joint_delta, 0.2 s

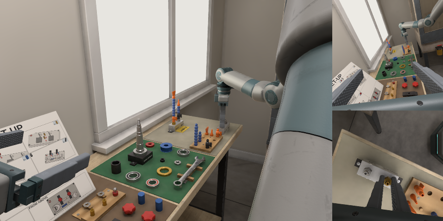R joints 38 23 10 56 11 -99 129, 650 -541 48, -1 0 -100, -49 87 0, 18. L joints -13 41 34 110 -63 80 -74, 453 396 329, 46 -86 -22, -89 -42 -19, 128. Torso joints 918. Base. Camera 37 539 525, 65 -69 -31, -73 -68 -1

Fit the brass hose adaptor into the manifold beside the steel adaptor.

R506481538496458498643482 B500500500
